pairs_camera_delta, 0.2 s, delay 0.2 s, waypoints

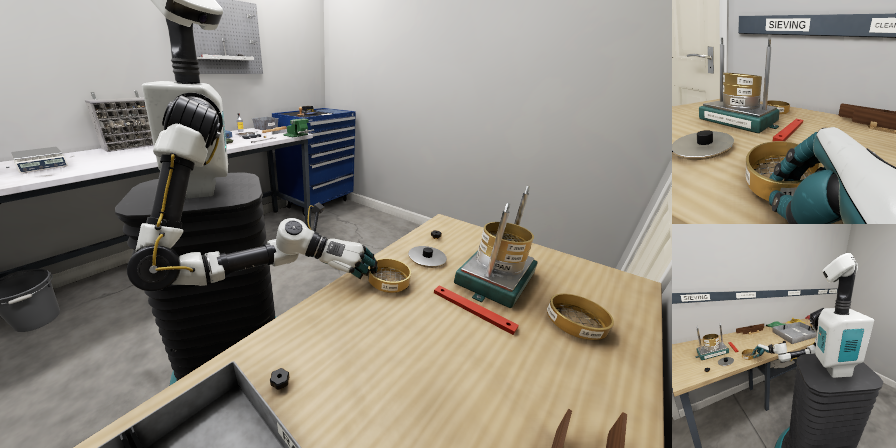R 90 114 791, 64 55 54, 69 -10 -72, 1, tips 15 37 124, 24 53 125, 6 52 125, -10 40 64, -21 39 58. Base. Camera 484, 0 -89 -45

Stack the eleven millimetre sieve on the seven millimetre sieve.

position x=+10 y=-45 z=-22 rotation rx=-0.3 ry=+0.2 rz=-0.6 grip=-1 thumb thumb_x=+2 thumb_y=+18 thumb_z=-8 index index_x=-3 index_y=-11 index_z=-4 middle middle_x=-1 middle_y=-8 middle_z=-4 ring ring_x=+0 ring_y=+0 ring_z=-4 little little_x=+1 little_y=+0 little_z=-3 | base forward=+1 left=+0 turn_left=+0.1
